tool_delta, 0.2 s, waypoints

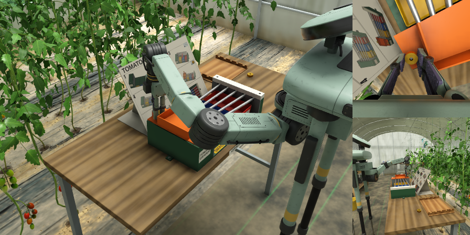R -70 815 1153, 0 100 0, 43 0 -90, 28. Base. Camera 957, 0 59 81, 100 0 0

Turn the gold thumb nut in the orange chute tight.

R500500500500500557494
